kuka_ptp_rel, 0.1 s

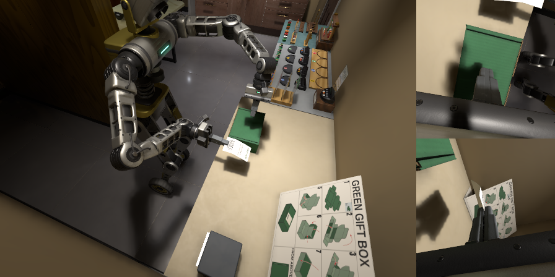R joints 42 55 -92 124 -48 -83 17, 458 -218 947, 99 -12 -2, 2 0 100, 0. L joints 98 6 -105 60 115 -68 -42, 537 -44 987, 0 -30 -95, -100 1 -1, 0. Torso joints 434. Base. Camera 524 -701 1574, -18 60 -78, 95 31 2

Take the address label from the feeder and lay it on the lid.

R: PTP_REL {A1 -0.14, A2 -4.32, A3 0.60, A4 -1.35, A5 0.36, A6 -1.49, A7 -2.48}
R: GRIP(0.2)
